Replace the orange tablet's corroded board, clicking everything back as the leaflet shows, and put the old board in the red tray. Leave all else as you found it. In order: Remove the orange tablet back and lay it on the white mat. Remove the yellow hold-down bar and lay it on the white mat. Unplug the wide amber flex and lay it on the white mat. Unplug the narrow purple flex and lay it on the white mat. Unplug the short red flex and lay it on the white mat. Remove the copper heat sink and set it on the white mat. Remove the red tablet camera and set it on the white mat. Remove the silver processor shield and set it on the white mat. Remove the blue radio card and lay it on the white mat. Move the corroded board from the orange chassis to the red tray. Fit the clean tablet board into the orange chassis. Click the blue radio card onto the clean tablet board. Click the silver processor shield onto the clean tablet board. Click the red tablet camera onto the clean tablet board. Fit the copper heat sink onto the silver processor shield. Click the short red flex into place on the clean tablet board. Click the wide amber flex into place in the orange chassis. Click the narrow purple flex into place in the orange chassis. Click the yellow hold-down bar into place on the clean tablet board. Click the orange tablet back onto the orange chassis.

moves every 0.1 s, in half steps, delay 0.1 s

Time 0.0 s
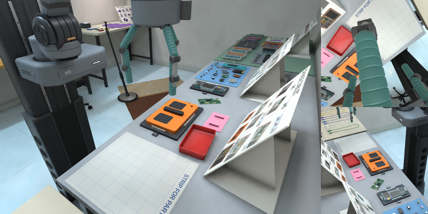C531 R500553361500600500445500416128e450463389

hold
B500505500
B500516500
B500531500
B500545500
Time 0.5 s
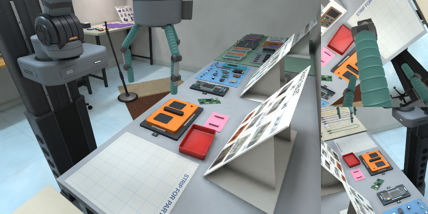C531 R502553364501600500445501416128e452463391

B500554500
B500558500
B500555500
B500547500
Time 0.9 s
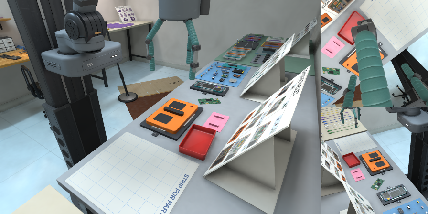C531 R516553384500600500445500416128e464463409

B500535500
B500520500
hold
hold
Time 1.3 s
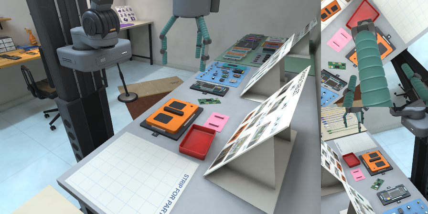C531 R523553396500600499445499416128e473463423

hold
hold
hold
hold
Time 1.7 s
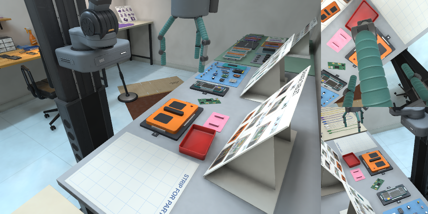C531 R522553394500600500445500416128e473463422

hold
hold
hold
hold
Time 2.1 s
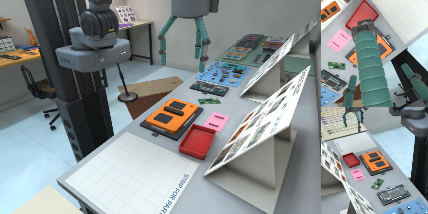C531 R522553394500600500445500416128e473463422

R500514502500500500460
R497532505500500500460
R495556515500500500460
R492574528500500500460
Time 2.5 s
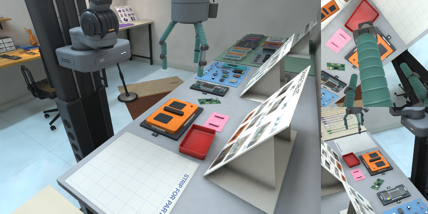C531 R522558395500600500445500416118e473463422

R488588544500500500460
R484592555500500500460
R480592564500500500460
R479590569500500498460
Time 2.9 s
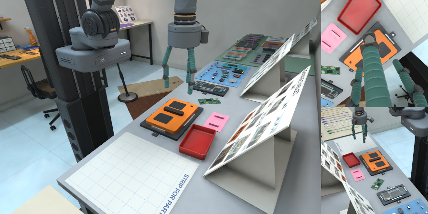C531 R519577405500600500445500417083e478465423

R477588571
R479584570
R482578566
R484568555
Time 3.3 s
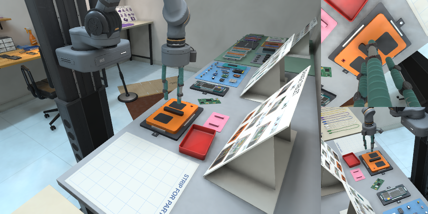C531 R515596420500600500445500417048e488469427

R488552538
R492534520
R498516509
hold
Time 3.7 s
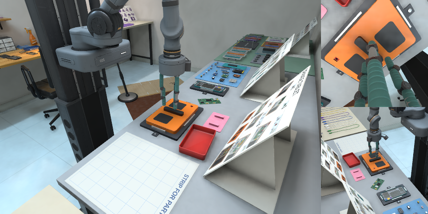C531 R512607427500600500445500417047e498475430

hold
hold
R500510500e501510494
R502518500500500502500e507518494
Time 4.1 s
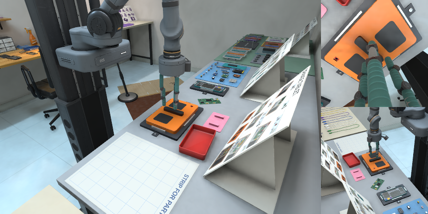C531 R513607428500600500445500417048e499475430

R504524499e513522495
R506524501e516522496
R506524501e515522494
R504524499e513522493
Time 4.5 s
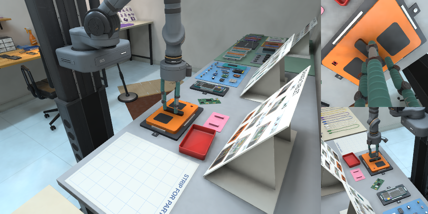C531 R513612428499600500445500417048e501480429

R504520499e509518494
R502514500e503512495
Re498506499
hold
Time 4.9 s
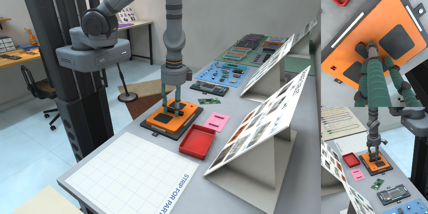C531 R514616427499600500445500417048e504484429

hold
hold
R500500500500500500460
R500500500500500500460
R500500500500500500460
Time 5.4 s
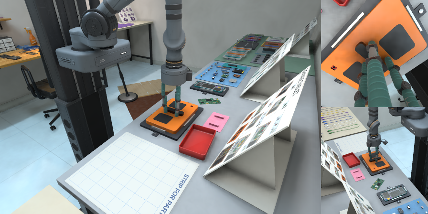C531 R514616428500600500445500417047e503484429

R500500500500500500460
R500500500500500500465
hold
hold
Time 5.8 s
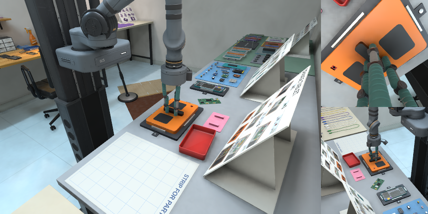C531 R514616428500600500445500417034e503484429

hold
hold
R507500503
R513500503
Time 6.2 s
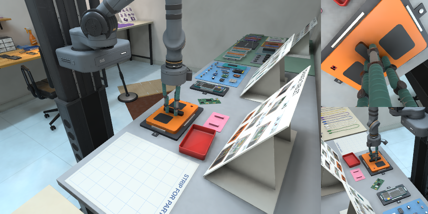C531 R514616428500600500445500417033e503484429

R515498503
R515496503
R513492503
R513490503
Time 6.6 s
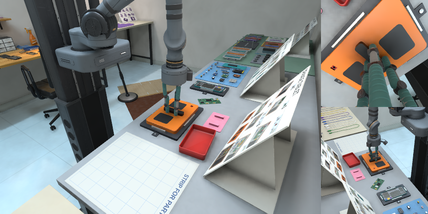C531 R514616428499600500445500416033e504484429

R504492501
R489492498
hold
R496498499
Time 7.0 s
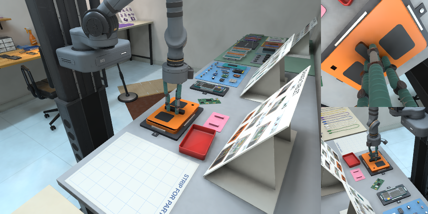C531 R515614428500600500445500417033e502482429

R500500500
hold
R500496500
R499484494
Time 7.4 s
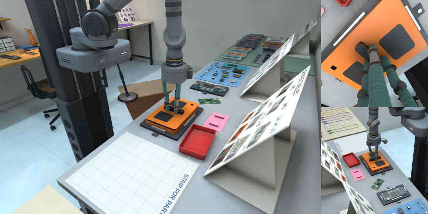C531 R514614428500600500445500417033e502482429

R496472482
R488470447
R478474413
R472482389
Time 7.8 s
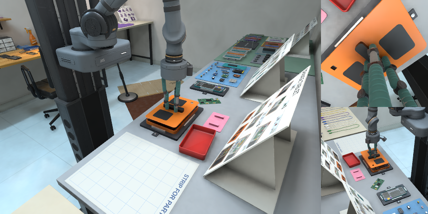C531 R513609423500600500445500416033e497478425

R470488378
R469494374
R469498376
R469502376
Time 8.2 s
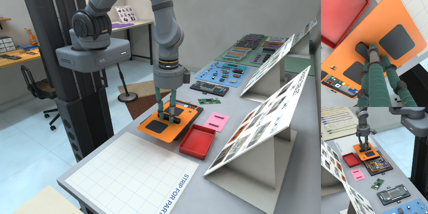C531 R507606397500600501445501417033e486478408

R469506374
R471510373
R471514373
R471520375
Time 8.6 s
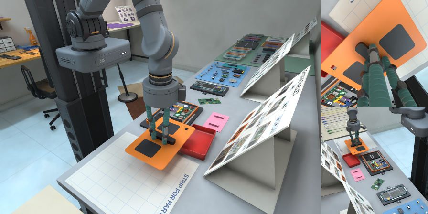C531 R500607370499600501445501417033e477484391

R470526382
R474536395
R480544414
R490542447
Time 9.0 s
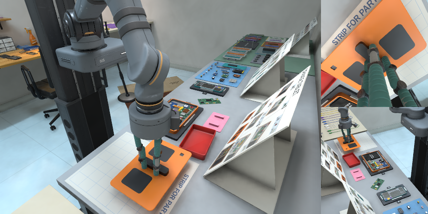C531 R494613345499600501445501417033e471496377

R497534476
R501524496
R502514501
R502506501
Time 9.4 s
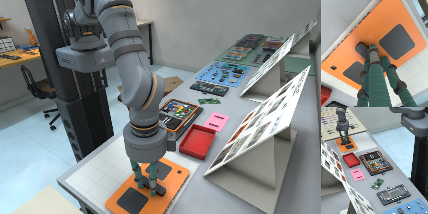C531 R492621338499600500445500417033e471504372

hold
hold
R502502500500502500510
R502500500500502500509
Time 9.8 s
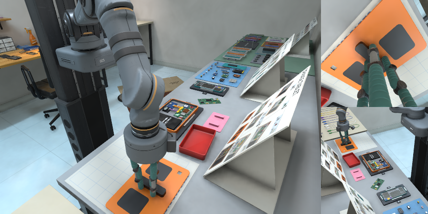C531 R492621338499600500445500417033e471505372

R502498501
hold
R500498500
R500496500
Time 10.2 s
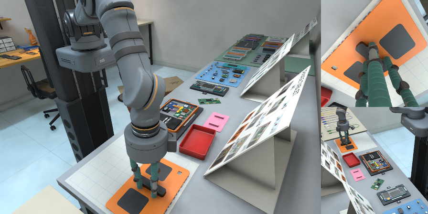C531 R493621338499600500444500417042e471505372

R500482500
R502468508
R511456537500504500500
R521452571500510500500
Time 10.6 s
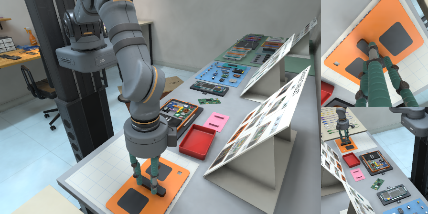C531 R493616339500600500444500417042e470501373

R529460598500514500500
R533470614500516500500
R532480618502518501500
R532486622502518501500
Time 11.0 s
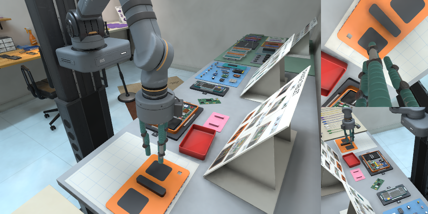C531 R499608361500600499435499424042e475488385

R534490619502518501500
R534492621502518501500
R534496621502518501500
R534498621502518500500
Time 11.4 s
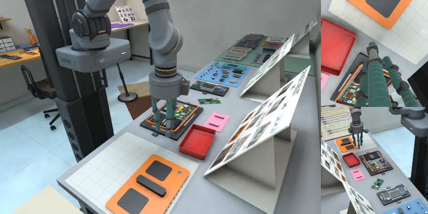C531 R506606387500600499426499433042e483480400

R534500619500518500500
R532504620500518500500e541494579
R534506621502518500500
R531510616502518501500
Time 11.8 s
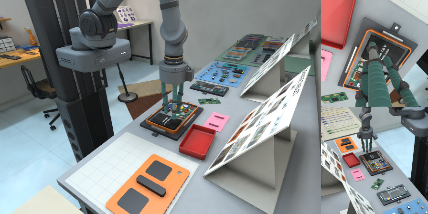C531 R514607413500600499417499444042e493477417

R530516610502516501500
R529520598502514500500
R518520568502510500500
R509520539502506500500
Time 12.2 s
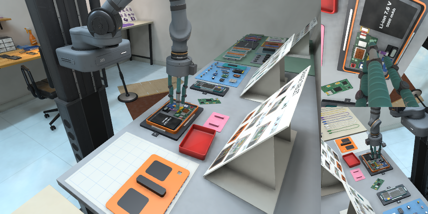C531 R520610435499600500412499453042e503479435

R504514516
hold
hold
hold
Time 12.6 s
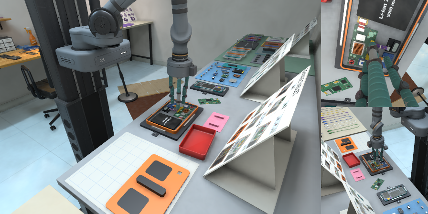C531 R520612438499600500411500455042e507481439

R502506500500500500491
R502514500
R502520500
R504518499500500498500
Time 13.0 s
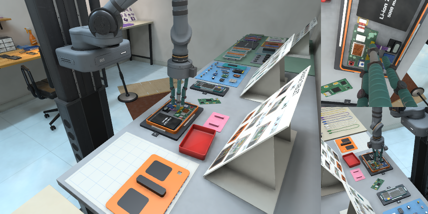C531 R521614438499600500411500455033e508482438

R502516500
R500514500e501512498
Re498508499
hold
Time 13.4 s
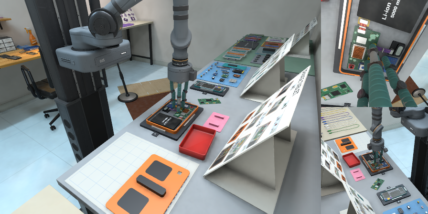C531 R521618438500600500411500455033e510486438

R500502498
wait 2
R500502500500500500490
R500502500500500500490
R500502500500500500490
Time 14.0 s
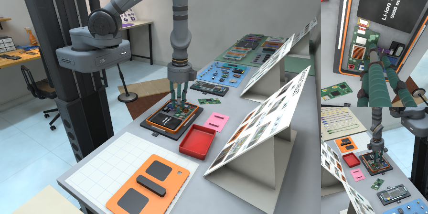C531 R521618438500600500411500455033e509486438

R500502500500500500470
hold
hold
hold
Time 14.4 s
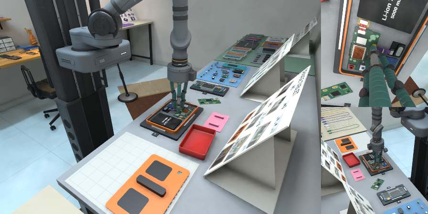C531 R521618438501600500411501455024e509486438

hold
hold
R501500504
R504500507
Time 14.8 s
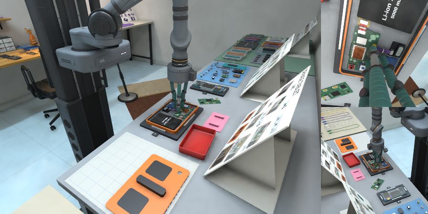C531 R521618438501600500411501455023e509486438

R504496507
R502492501
R499490496
R497492495
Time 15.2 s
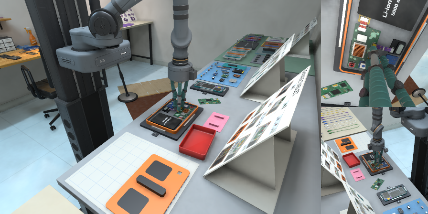C531 R522617439500600500411500455023e509485439

R497494497
hold
hold
hold
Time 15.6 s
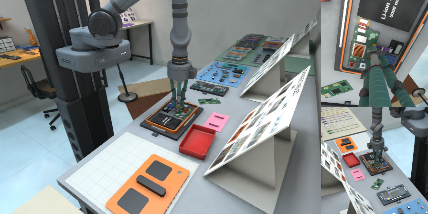C531 R521616438500600500411500455023e508484438

R499486496
R493472487
R473466461
R456470432
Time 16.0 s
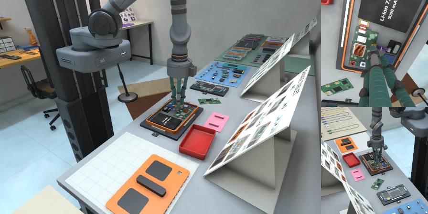C531 R520612436501600500411501455023e506482438

R442478409
R433484398
R430490395
R433494397
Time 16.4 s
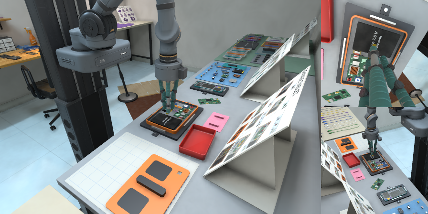C531 R507607417501600500411501455023e494477423

R433496397499500502500
R432498395
R432502395
R432504395
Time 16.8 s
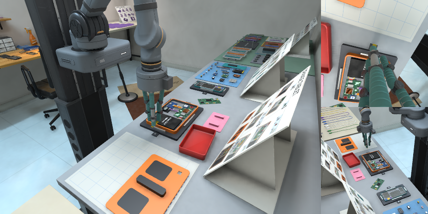C531 R493607394500600500411500455023e480476405

R434506394
R432510395
R433514397
R433516397
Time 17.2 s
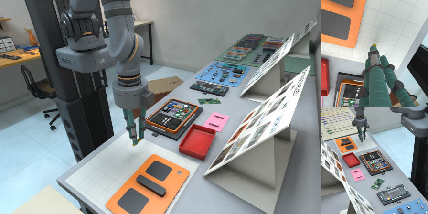C531 R478608372500600500411500455023e466479390

R435522396
R438528400
R448536416
R458542434498500500500
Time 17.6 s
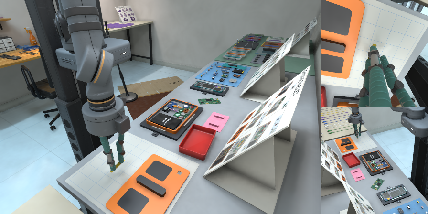C531 R464614350500600501411500455023e454486376

R474538461
R490530484
R500522498
R502516500
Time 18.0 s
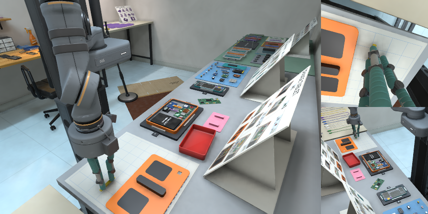C531 R459621343500600500411500455023e449495369

hold
hold
R502500500500500500510
R502498500500500500509
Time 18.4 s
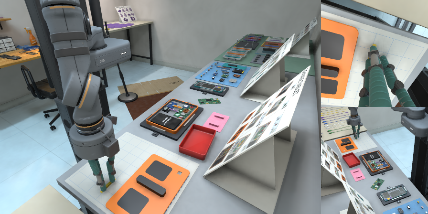C531 R460623343500600500411500455023e450496368

hold
hold
R500498500
R500496500
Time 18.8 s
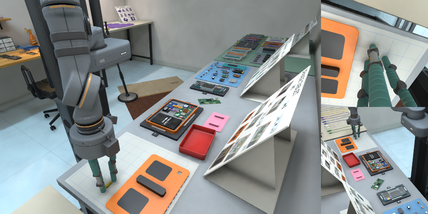C531 R460622343500600500411500455033e450496368

R500482500
R504468507
R520456532500504500500
R537452561500510500500
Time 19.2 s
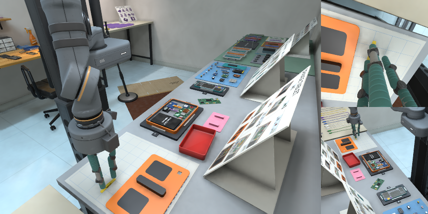C531 R460617344500600500410500455033e449493370

R553458586500514500500
R560470599502514501500
R563478604502516501500
R565484604502516500500
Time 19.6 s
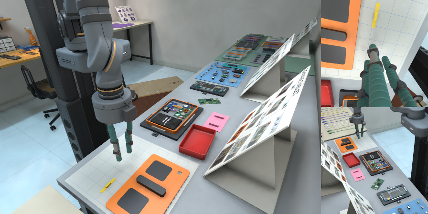C531 R472609363500600499407500464033e458482381

R564488606502516500500
R564492606502516501500e560484564
R564494606500516502500
R563496604500516500500
